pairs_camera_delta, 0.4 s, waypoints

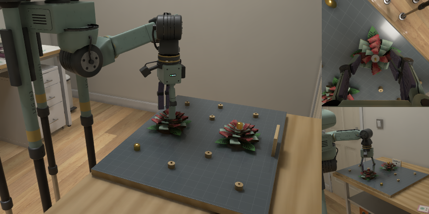R 23 6 924, 0 92 39, -26 -38 89, 67. Base. Camera 449, 0 -92 -39

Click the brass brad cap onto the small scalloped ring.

position x=-2 y=-3 z=-3 rotation rx=+0.0 ry=+0.0 rz=-0.1 grip=+6 | base forward=+0 left=+0 turn_left=+0.0
